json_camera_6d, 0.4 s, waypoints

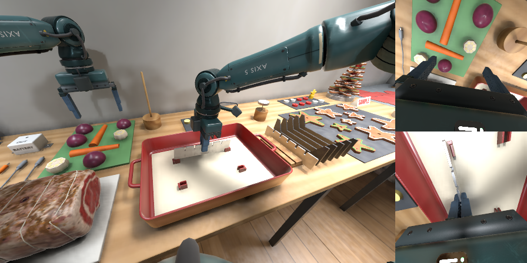R 21 52 443, -5 83 55, 31 54 -78, 4. L -327 -70 440, 0 83 56, 89 -26 37, 110. Base. Head -3 34. Camera 339, 0 -83 -56
{"right": {"position": [0.021, 0.052, 0.443], "rotation": [0.950, -0.129, 0.284, 0.308, 0.541, -0.783], "gripper": 0.004}, "left": {"position": [-0.327, -0.070, 0.440], "rotation": [-0.451, -0.501, 0.739, 0.893, -0.257, 0.370], "gripper": 0.110}, "base": [0.000, 0.000, 0.000], "head": [-0.055, 0.600]}

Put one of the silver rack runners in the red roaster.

{"right": {"position": [0.020, 0.060, 0.449], "rotation": [0.951, -0.167, 0.261, 0.310, 0.539, -0.783], "gripper": 0.000}, "left": {"position": [-0.326, -0.070, 0.440], "rotation": [-0.451, -0.501, 0.739, 0.893, -0.256, 0.371], "gripper": 0.110}, "base": [0.000, 0.000, 0.000], "head": [-0.054, 0.600]}
